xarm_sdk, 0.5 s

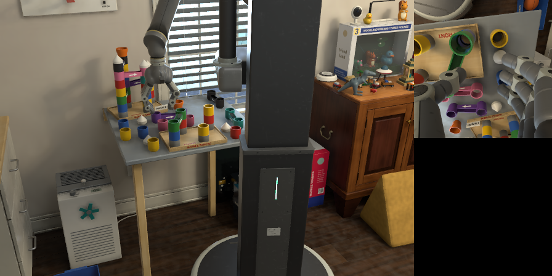R 307 405 900, 0 0 -100, -17 99 0, 56, tips 0 -40 175, 30 38 178, 0 39 178, -30 39 178. Base. Camera -1356 247 1526, 91 -2 -42, -2 -100 -1
arm.set_servo_cartesian([307.4, 404.8, 900.2, -180.0, 0.2, -170.5])
arm.set_gripper_position(312)
arm.move_thumb(0.0, -40.4, 175.4)
arm.move_index(30.3, 38.5, 177.9)
arm.move_middle(0.0, 38.8, 178.1)
arm.move_ring(-30.3, 38.6, 178.1)
base.move(0.0, 0.0, 0.0)

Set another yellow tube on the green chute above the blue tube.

arm.set_servo_cartesian([264.4, 444.2, 834.0, -180.2, -0.1, -136.9])
arm.set_gripper_position(322)
arm.move_thumb(0.0, -41.7, 175.4)
arm.move_index(30.3, 38.9, 177.8)
arm.move_middle(0.0, 39.5, 178.0)
arm.move_ring(-30.3, 39.3, 178.0)
